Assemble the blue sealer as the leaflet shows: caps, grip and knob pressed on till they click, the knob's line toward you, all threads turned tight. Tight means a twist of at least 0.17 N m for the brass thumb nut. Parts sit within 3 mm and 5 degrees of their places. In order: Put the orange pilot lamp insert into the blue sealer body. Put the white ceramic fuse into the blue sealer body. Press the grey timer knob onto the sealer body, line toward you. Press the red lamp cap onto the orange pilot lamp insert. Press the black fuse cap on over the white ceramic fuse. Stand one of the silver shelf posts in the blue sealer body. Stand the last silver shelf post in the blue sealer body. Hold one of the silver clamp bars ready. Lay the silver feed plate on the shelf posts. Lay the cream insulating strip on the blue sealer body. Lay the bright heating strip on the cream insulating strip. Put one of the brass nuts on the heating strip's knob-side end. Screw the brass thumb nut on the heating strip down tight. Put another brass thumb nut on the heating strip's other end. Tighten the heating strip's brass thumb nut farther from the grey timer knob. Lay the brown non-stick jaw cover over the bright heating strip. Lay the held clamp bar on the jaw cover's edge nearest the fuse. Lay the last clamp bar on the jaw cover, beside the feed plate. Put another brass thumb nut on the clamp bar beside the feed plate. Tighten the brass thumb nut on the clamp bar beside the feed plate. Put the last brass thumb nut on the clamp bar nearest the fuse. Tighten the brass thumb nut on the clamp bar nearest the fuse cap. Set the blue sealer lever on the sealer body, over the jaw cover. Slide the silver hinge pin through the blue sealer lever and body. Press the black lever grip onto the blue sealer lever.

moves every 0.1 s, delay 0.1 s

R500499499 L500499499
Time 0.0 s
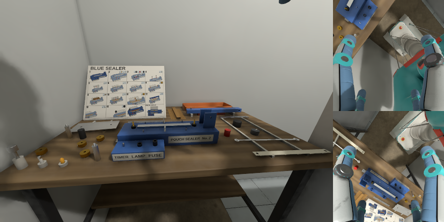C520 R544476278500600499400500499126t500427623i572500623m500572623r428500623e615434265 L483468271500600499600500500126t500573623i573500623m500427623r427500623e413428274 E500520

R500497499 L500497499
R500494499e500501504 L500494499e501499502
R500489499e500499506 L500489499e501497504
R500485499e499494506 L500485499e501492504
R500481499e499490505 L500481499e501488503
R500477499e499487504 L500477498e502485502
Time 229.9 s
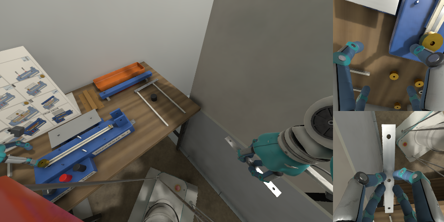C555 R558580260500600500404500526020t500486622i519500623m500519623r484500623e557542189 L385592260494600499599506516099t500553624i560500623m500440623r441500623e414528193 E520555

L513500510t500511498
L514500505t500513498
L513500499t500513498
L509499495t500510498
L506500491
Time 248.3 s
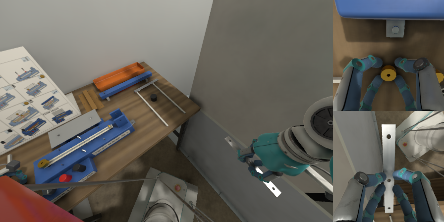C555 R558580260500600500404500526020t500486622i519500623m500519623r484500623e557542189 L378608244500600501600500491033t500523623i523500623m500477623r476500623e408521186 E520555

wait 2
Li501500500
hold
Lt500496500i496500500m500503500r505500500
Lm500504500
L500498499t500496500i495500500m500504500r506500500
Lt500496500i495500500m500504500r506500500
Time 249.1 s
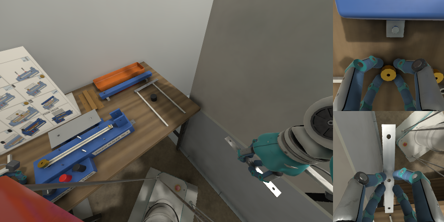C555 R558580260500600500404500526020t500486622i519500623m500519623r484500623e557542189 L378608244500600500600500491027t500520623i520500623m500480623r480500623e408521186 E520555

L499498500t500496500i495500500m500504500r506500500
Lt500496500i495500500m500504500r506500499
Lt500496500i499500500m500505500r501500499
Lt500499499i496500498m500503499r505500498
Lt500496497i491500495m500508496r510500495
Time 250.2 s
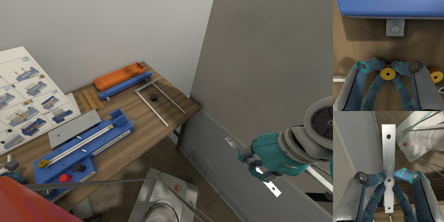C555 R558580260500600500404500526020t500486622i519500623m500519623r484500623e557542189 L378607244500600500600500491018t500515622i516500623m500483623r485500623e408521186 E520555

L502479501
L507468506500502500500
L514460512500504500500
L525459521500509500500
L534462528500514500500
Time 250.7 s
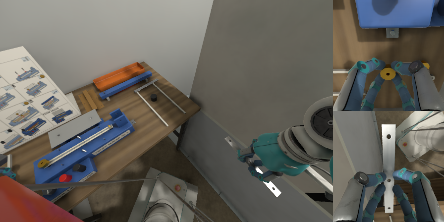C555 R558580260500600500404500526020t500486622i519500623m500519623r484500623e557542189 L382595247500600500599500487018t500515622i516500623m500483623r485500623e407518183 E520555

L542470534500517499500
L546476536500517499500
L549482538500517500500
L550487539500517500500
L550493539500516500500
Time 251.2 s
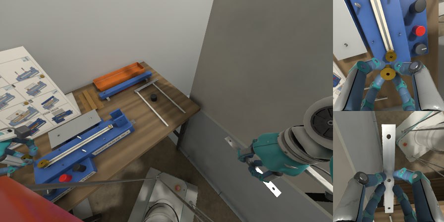C555 R558580260500600500404500526020t500486622i519500623m500519623r484500623e557542189 L407579266500600500590500456018t500515622i516500623m500483623r485500623e405527195 E520555

L550496539500516499500
L550501539500517499500e506522551
L550504538500518499500
L546509534500516500500
L541512530500514500500
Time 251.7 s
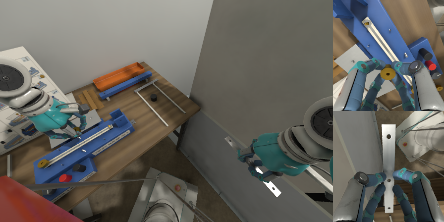C555 R558580260500600500404500526020t500486622i519500623m500519623r484500623e557542189 L431580284500600500574500432018t500515622i516500623m500483623r485500623e408537216 E520555

L531513522500510499500
L520512514500505499500
L510508507
hold
hold
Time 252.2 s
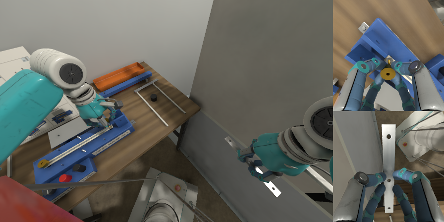C555 R558580260500600500404500526020t500486622i519500623m500519623r484500623e557542189 L445586295500600499563499422018t500515622i516500623m500483623r485500623e414541230 E520555

hold
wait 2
L499500498
L499501497
L499502497
L500502498
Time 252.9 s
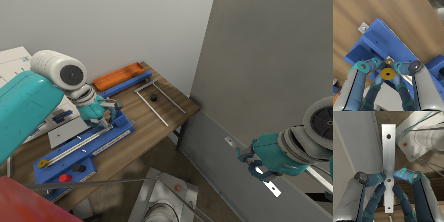C555 R558580260500600500404500526020t500486622i519500623m500519623r484500623e557542189 L445587295500600500563499422018t500515622i516500623m500483623r485500623e414541229 E520555

L500503499
L500503499
L500504499
L500504500
L500504500
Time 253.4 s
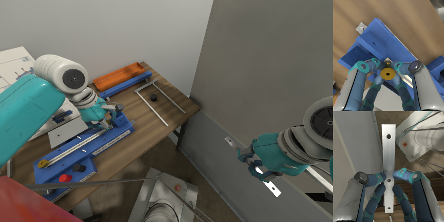C555 R558580260500600500404500526020t500486622i519500623m500519623r484500623e557542189 L445589294500600500563499422018t500515622i516500623m500483623r485500623e414541229 E520555

L500504500
L500505499
L500504499
L500502499
hold
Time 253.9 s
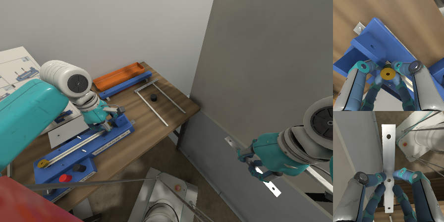C555 R558580260500600500404500526020t500486622i519500623m500519623r484500623e557542189 L445592294500600500563499422018t500515622i516500623m500483623r485500623e414541229 E520555

hold
L500499500t500496498i493500497m500506497r507500497
L500498500t500501500i499500500m500501500r501500500
Lt500502500i501500500m500499500r499500500
L500497500t500503500i503500500m500498500r498500500
L500496500t500503500i504500500m500496500r496500500
L501496501t500507500i508500500m500492500r490500499
L502497501t500515500i515500500m500484500r483500499
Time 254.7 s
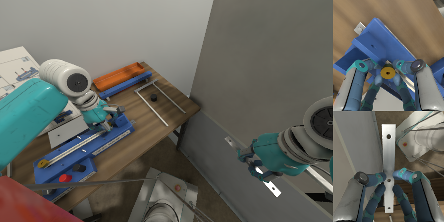C555 R558580260500600500404500526020t500486622i519500623m500519623r484500623e557542189 L445591294500600499563499422026t500519623i520500623m500480623r481500624e414541229 E520555

L502497501t500522500i522500500m500478500r477500499
L502497501501501500500t500526500i526500500m500474500r474500500
L502498502t500527500i528500500m500472500r473500500
L502499502m500481500r480500500
L502499502500500499500
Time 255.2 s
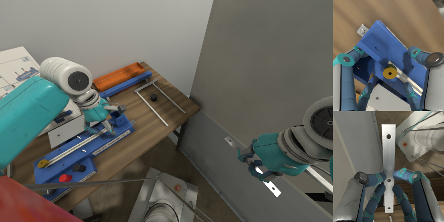C555 R558580260500600500404500526020t500486622i519500623m500519623r484500623e557542189 L446590295500600500562500422093t500554623i553500624m500447624r448500624e415541229 E520555

L502499501i504500499
L502499501
L503498502501500500500
L503498502
L502499502
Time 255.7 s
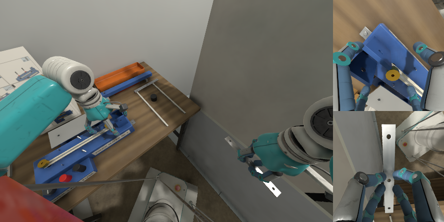C555 R558580260500600500404500526020t500486622i519500623m500519623r484500623e557542189 L447590296501600501562500422105t500559623i559500623m500441624r440500623e416541230 E520555

L502499501500500499500
L502499501
L502499502
L502499502
L503498502501500500500
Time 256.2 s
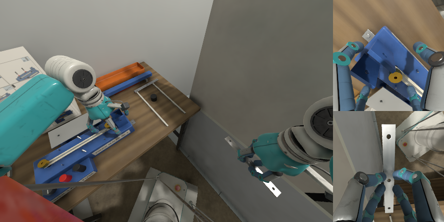C555 R558580260500600500404500526020t500486622i519500623m500519623r484500623e557542189 L449590297502600501562500422105t500559623i559500623m500441624r440500623e416541231 E520555

L503498502
L503498502
L502499502500500499500
L502499502
L502499502
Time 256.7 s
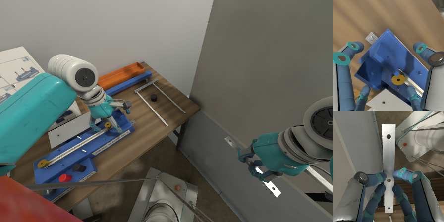C555 R558580260500600500404500526020t500486622i519500623m500519623r484500623e557542189 L450590299503600502562500422105t500559623i559500623m500441624r440500623e417541232 E520555

L503499501
L503499501501500500500
L503500502
L503501502
L503501502
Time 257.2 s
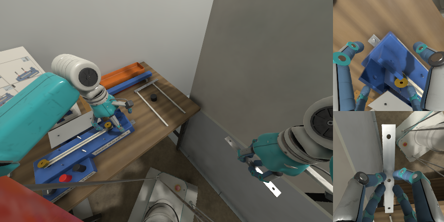C555 R558580260500600500404500526020t500486622i519500623m500519623r484500623e557542189 L452590300503600503562500422105t500559623i559500623m500441624r440500623e418542233 E520555

L502500502500500499500
L503500504
L505500510
L508499517
L508499517r502500500
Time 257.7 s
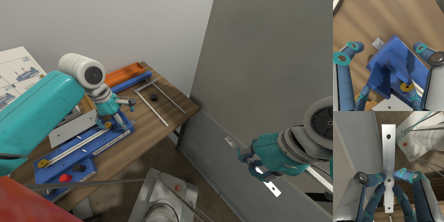C555 R558580260500600500404500526020t500486622i519500623m500519623r484500623e557542189 L454591304503600502563500422105t500559623i559500623m500441624r434500622e421542238 E520555

L507498514501500500500r508500501
L508498509r512500502
L509498505r514500503
L509498500r514500503
L508499495r512500502
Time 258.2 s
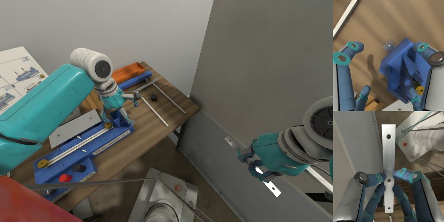C555 R558580260500600500404500526020t500486622i519500623m500519623r484500623e557542189 L457591309503600503562501422105t500560623i559500623m500441624r439500623e422542242 E520555

L506499491
L503499490r498500500
L501499488r493500499
L499499486r490500499
L496500485r488500498
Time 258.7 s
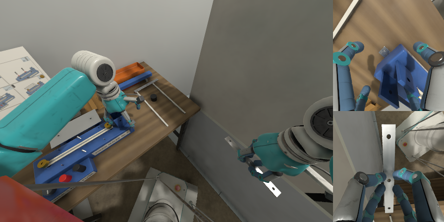C555 R558580260500600500404500526020t500486622i519500623m500519623r484500623e557542189 L459591304504600504562500422105t500559623i559500623m500441624r450500624e423542239 E520555

L493500487r485500498e492499489
L491501490r483500497e491499492
L490500495r482500497
L491500500r486500497
L493499503r496500499
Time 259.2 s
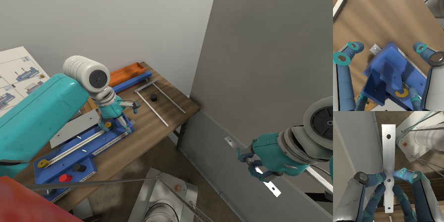C555 R558580260500600500404500526020t500486622i519500623m500519623r484500623e557542189 L456591300503600503563500422105t500559623i559500623m500441624r435500622e421542234 E520555

L495499507r505500501
L497499510r508500502
L499499511
L501499512r508500501
L503498513r510500502
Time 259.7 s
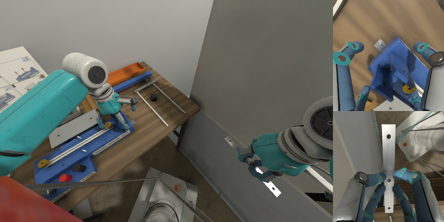C555 R558580260500600500404500526020t500486622i519500623m500519623r484500623e557542189 L454591304503600503563500422105t500560623i559500623m500441624r431500621e420542238 E520555

L505498513r513500502
L508498510r515500503
L510499505r517500503
L510499499r514500502
L507499495r507500501
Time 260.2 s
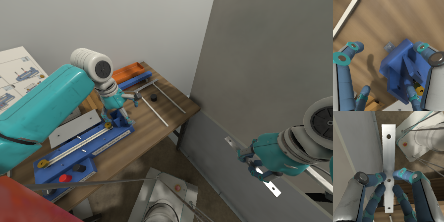C555 R558580260500600500404500526020t500486622i519500623m500519623r484500623e557542189 L457591308503600503562500422105t500560623i559500623m500441624r444500623e422542242 E520555

L504499492r496500500
L503499490r493500499
L502499488r492500499
L499499486r490500499
L496500485r488500498
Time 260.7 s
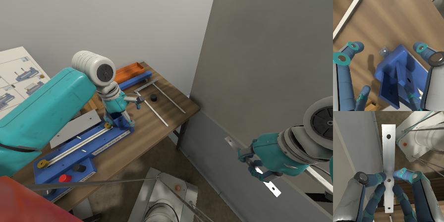C555 R558580260500600500404500526020t500486622i519500623m500519623r484500623e557542189 L459591304504600504562501422105t500559623i559500623m500441624r449500624e423542239 E520555

L493501486r485500498
L491501490r483500497
L489500494r481500497
L491500499r486500497
L493499503r496500499
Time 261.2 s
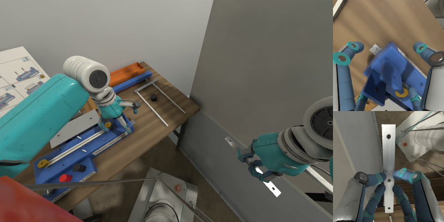C555 R558580260500600500404500526020t500486622i519500623m500519623r484500623e557542189 L456591300503600503563500422105t500559623i559500623m500441624r433500622e421542234 E520555

L495499507r505500501
L497499509r508500502
L498499506
Lr507500501
Lr509500501
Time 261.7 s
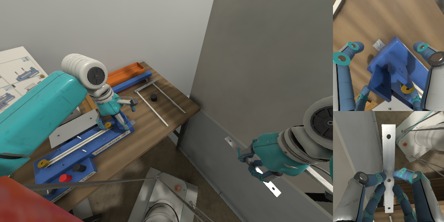C555 R558580260500600500404500526020t500486622i519500623m500519623r484500623e557542189 L454591302503600503563500422105t500560623i559500623m500441624r434500622e420542236 E520555

L501499501r509500501
L501499502r510500502
L502498508501500499500r511500502
L503497514r512500502
L505498516501500499500r514500502
L508498513r517500503
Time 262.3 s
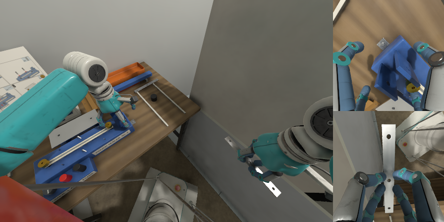C555 R558580260500600500404500526020t500486622i519500623m500519623r484500623e557542189 L454591307504600504563501422105t500560623i559500623m500441624r433500621e421542239 E520555

L510498508r518500503
L509499503r514500502
L506499499r499500500
L505499496r495500499
L505499493r494500499
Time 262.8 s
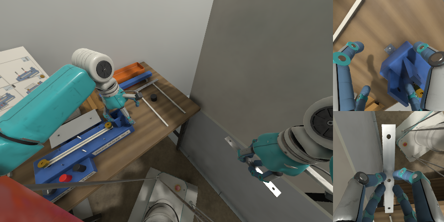C555 R558580260500600500404500526020t500486622i519500623m500519623r484500623e557542189 L458591309504600504563500422105t500559623i559500623m500441624r447500624e423542242 E520555

L504499490r495500499
L501499488r495500500
L498500486r494500499
L496500485r491500499
L494501486r487500498
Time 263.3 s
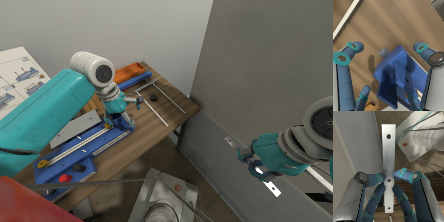C555 R558580260500600500404500526020t500486622i519500623m500519623r484500623e557542189 L459591304504600504563500422105t500559623i559500623m500441624r450500624e423542238 E520555

L491501490r485500498
L489501494r483500497
L489501499r483500497
L491500504r487500497
L494499508
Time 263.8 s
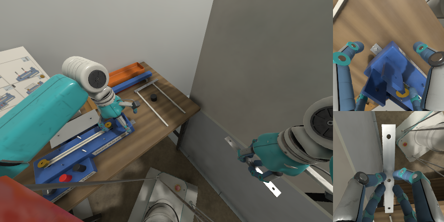C555 R558580260500600500404500526020t500486622i519500623m500519623r484500623e557542189 L456591301504600504563500423105t500559623i559500623m500441624r433500622e421542234 E520555

L497499510r505500501
L498499511r508500502
L500499513r511500502
L503499513r513500503
L506499512r516500503
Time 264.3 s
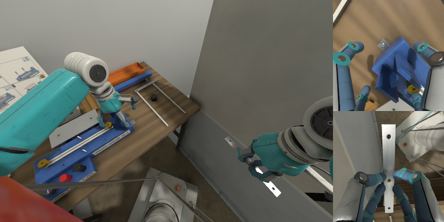C555 R558580260500600500404500526020t500486622i519500623m500519623r484500623e557542189 L454592306504600503563500422105t500560623i559500623m500441624r430500621e421542238 E520555

L508498509r518500503
L509498504r518500503
L508499499r512500501e501500503
L506499496r498500500
L504499493r494500500
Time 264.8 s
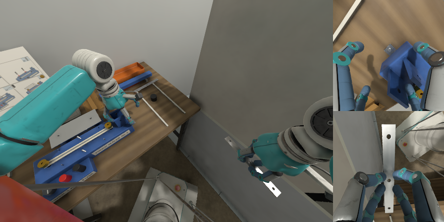C555 R558580260500600500404500526020t500486622i519500623m500519623r484500623e557542189 L458591308504600504563500422105t500560623i559500623m500441624r448500624e423542242 E520555

L504499490
L502499488r494500499
L499500486r493500499
L495500485r491500498
L493501486r488500498
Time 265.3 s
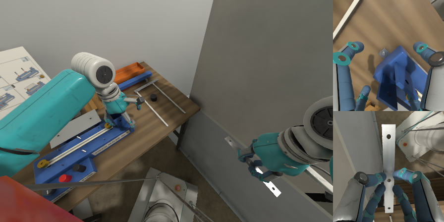C555 R558580260500600500404500526020t500486622i519500623m500519623r484500623e557542189 L459591303505600504563500422105t500559623i559500623m500441624r450500624e422542237 E520555

L491501490r484500498
L489501494r482500497
L489501500500500500500r484500497
L491500504r489500497
L495499507r497500499
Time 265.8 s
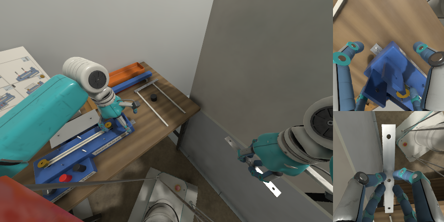C555 R558580260500600500404500526020t500486622i519500623m500519623r484500623e557542189 L456592301504600504563500423105t500559623i559500623m500441624r434500622e421542234 E520555

L497499509r506500501
L498499511r508500502
L500499513r511500502
L503499513r513500503
L506498512r515500503
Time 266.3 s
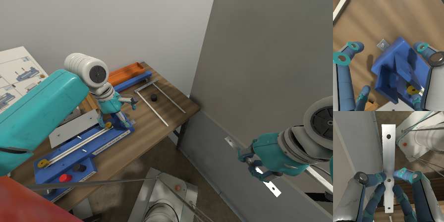C555 R558580260500600500404500526020t500486622i519500623m500519623r484500623e557542189 L454592306504600503563500423105t500560623i559500623m500441624r430500621e421542239 E520555

L509498509r517500503
L510499505r518500503
L509499500r513500502
L506499496r501500501
L504499492r497500500
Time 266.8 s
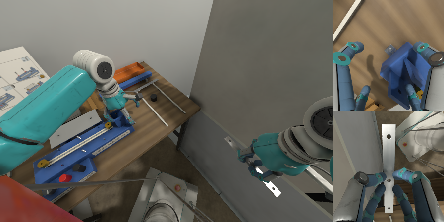C555 R558580260500600500404500526020t500486622i519500623m500519623r484500623e557542189 L458592308504600504563500422105t500560623i559500623m500441624r447500624e423542242 E520555

L503499490r494500499
L501499488r494500499
L499499486r492500499
L496500485r489500498
L493501486r486500498
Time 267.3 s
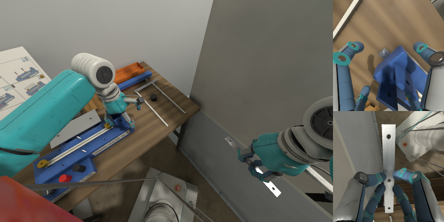C555 R558580260500600500404500526020t500486622i519500623m500519623r484500623e557542189 L459591303505600504563500422105t500559623i559500623m500441624r450500624e423542237 E520555

L491501489r483500497
L489501494r481500497
L490501500r484500496
L491500504r489500497
L494499507r497500499
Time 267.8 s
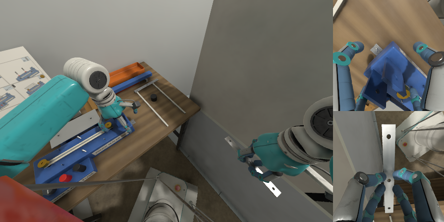C555 R558580260500600500404500526020t500486622i519500623m500519623r484500623e557542189 L456592301504600504563500423105t500559623i559500623m500441624r433500622e421542234 E520555

L496499509r506500501
L498499511r509500502
L501499513r511500503
L504499513r512500503
L506498512r515500503
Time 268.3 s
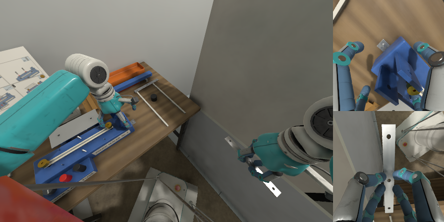C555 R558580260500600500404500526020t500486622i519500623m500519623r484500623e557542189 L454592306504600503563500423105t500560623i559500623m500441624r430500621e421542239 E520555

L508498509r517500503
L509499504r518500503
L509499499r513500502
L506499496r500500501
L505499493r495500500
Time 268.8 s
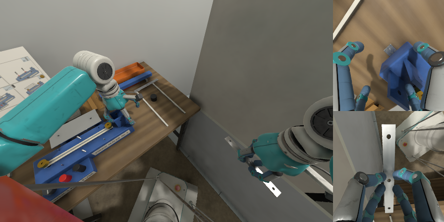C555 R558580260500600500404500526020t500486622i519500623m500519623r484500623e557542189 L458592308505600504563500422105t500560623i559500623m500441624r448500624e423542241 E520555

L503499490r493500499
L501499487r493500499
L499500485r491500498
L496501485r489500498
L493501486r485500497
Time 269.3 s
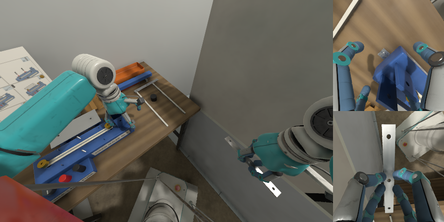C555 R558580260500600500404500526020t500486622i519500623m500519623r484500623e557542189 L459592303505600504563500422105t500559623i559500623m500441624r450500624e423542237 E520555

L490501490r483500497
L489501494r481500496
L490500500r485500497
L492499504
L495499507r502500501
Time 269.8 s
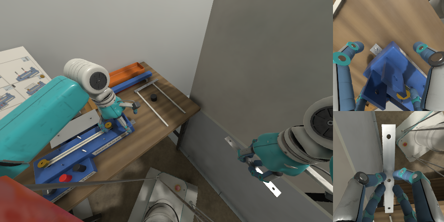C555 R558580260500600500404500526020t500486622i519500623m500519623r484500623e557542189 L456593301504600504563500423105t500559623i559500623m500441624r431500621e421542234 E520555

L496499508r508500502
L498499506r509500502
Lr510500502
Lr512500502
Lr513500502
L501498502r514500502
L501496507r515500503
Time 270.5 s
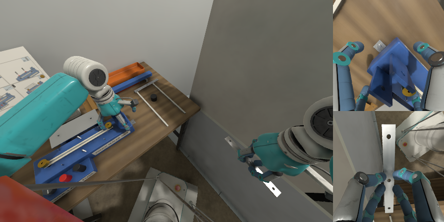C555 R558580260500600500404500526020t500486622i519500623m500519623r484500623e557542189 L454593303504600503563500423105t500560623i559500623m500441624r433500621e421542236 E520555

L502494513r516500503
L504494515r518500503
L507496513r520500503
L510497508r519500502
L509499503e502500507
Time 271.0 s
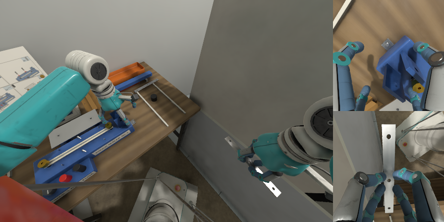C555 R558580260500600500404500526020t500486622i519500623m500519623r484500623e557542189 L455591308504600504563500422105t500560623i559500623m500441624r442500623e422542240 E520555

L506499499500500500500r495500500
L506499497r494500500
L506499493r494500499
L504499490r495500499
L501499488r496500499
